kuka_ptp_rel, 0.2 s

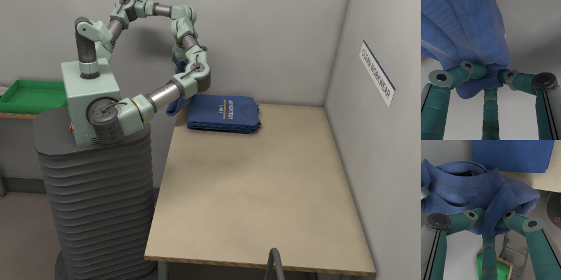R joints 102 -11 -74 77 -122 97 24, 460 247 1124, 18 42 -89, -77 -50 -39, 9, tips 0 -16 144, 5 6 142, -13 4 143. L joints 127 48 -117 96 130 -121 58, 532 403 1125, 19 42 -89, -91 41 0, 7, tips 0 16 144, 18 -3 143, 0 0 144. Torso joints 353. Base. Camera -79 -1374 1936, 32 75 -58, 93 -36 4

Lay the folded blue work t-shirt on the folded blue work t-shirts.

R: GRIP(9.4)
L: GRIP(14.0)
